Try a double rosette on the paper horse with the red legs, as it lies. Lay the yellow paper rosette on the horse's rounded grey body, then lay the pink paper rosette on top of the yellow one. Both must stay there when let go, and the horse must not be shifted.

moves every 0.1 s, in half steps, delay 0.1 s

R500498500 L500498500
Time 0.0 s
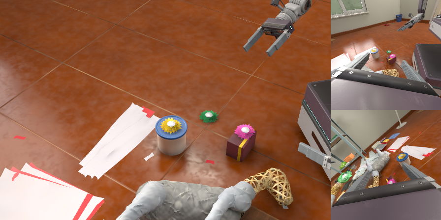C544 R574735574433535435445535576110e622648617 L593715440459539583590532530110e645643422

R500504500 L500504500
R500516500e500518500 L500516500e500516500
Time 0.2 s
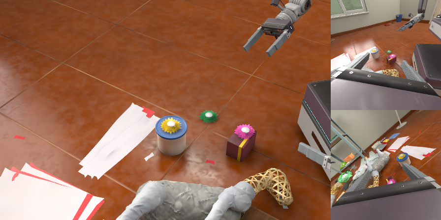C544 R574735574433535435445535576110e622648617 L593715440459539583590532530110e645643422

R500532500e500534500 L500532500e500534500
R502544499e501546502 L502544499e500544500
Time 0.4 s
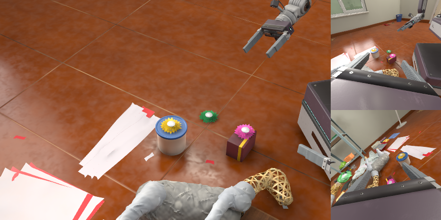C544 R574739574433535435445535576110e621652617 L593719440459539583590531530110e645647421

R502550499e498552504 L502550499e499548498
R501550502e498550504 L501548502e499548498
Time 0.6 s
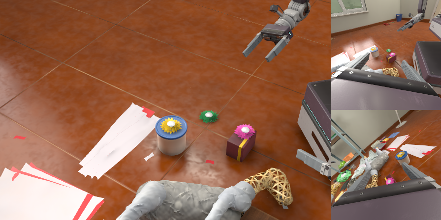C544 R574744574433535435444535575110e621657617 L593725440459539583590532530110e645652421

R501544502e500546500 L501544502e500544500
R500542500e500544500 L500544500e500544500
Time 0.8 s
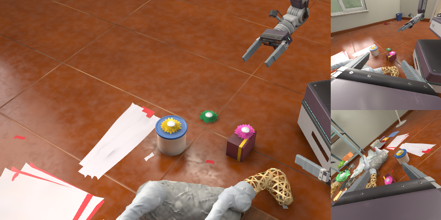C544 R574750574433535435444535575110e621662617 L593730440459539583590531530110e645657421

R500540500e500542500 L500542500e500544500
R500540500e500540500 L500538500e500542500
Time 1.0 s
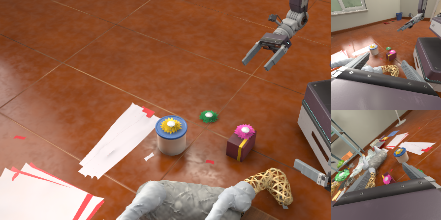C544 R574754574433535435444535575110e621667617 L593734440459539583590532530110e644662421

R500532500e502532496 L500530500e502534503
R500516500e504518495 L502516499e503522505
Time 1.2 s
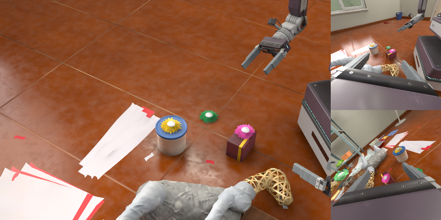C544 R574757574433535435445535576110e621669617 L593737440459539583590531530110e644664421

hold
hold
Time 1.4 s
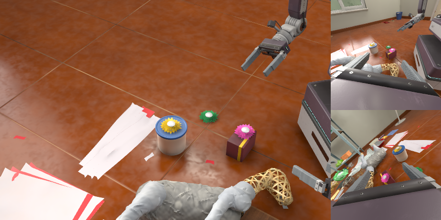C544 R574758574433535435445535576110e622671617 L593738440459539583590531530110e645667422

L500500500
hold
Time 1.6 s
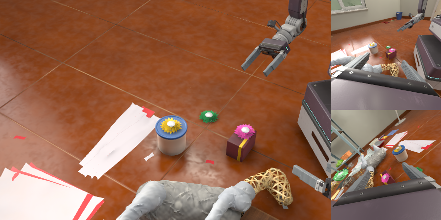C544 R574758574433535435445535576110e622671617 L593738440459539583590531530110e645666422

hold
R487504494504502500460
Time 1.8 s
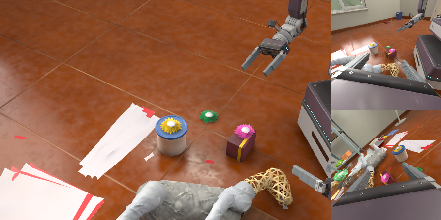C544 R574758574433535435445535576110e622671617 L593738440459539583590532530110e645667422

R470510486509504499460
R445518473513504499460
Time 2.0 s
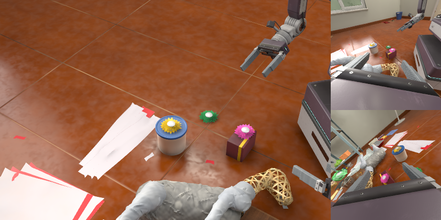C544 R571759573432537437446533577099e619671614 L593739440459539583590532530110e645667422

R425524465516506499460
R412528459516506499486
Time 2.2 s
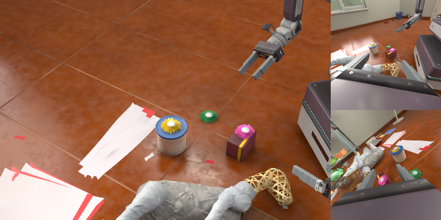C544 R566761570432540439446530579070e616670612 L593739440459539583590532530110e645667422

R404528457516508499500
R400528455518508498500
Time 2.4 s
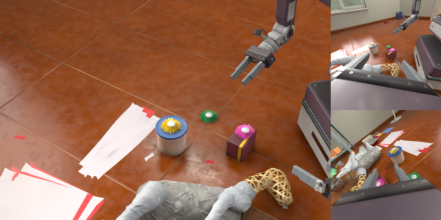C544 R556765566431544442448526581056e609671604 L593739440459539583590531530110e645667422

R399530453521508499500
R399530453521508499500
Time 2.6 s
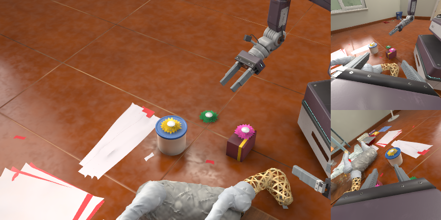C544 R543769560430549448451519585056e601673591 L593739440459539583590531530110e645667422

R400530455519508500500
R401530456518508498500
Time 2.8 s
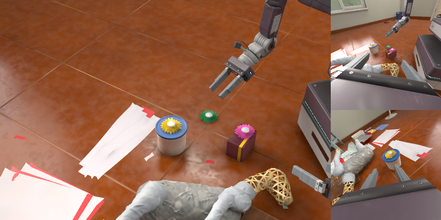C544 R532772555429553453452514587056e597675583 L593739440459539583590531530110e645667422

R398530456518508498500
R398528456516508499500
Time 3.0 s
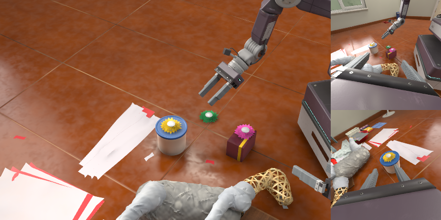C544 R524775551429555457454510588056e595677579 L593739440459539583590531530110e645667422

R402528458516508499500
R411526464513508501500
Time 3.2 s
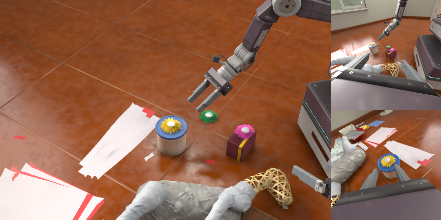C544 R511779546428559463456504590056e592684569 L593739440459539583590531530110e645666422

R424522470510506501500
R444516479
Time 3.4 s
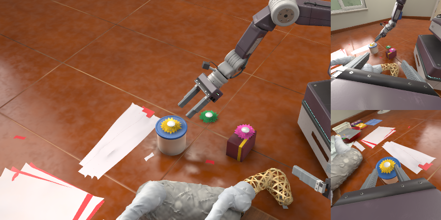C544 R503782542428560466458501591056e590690566 L593739440459539583590531530110e645666422

R463508486
R480504491
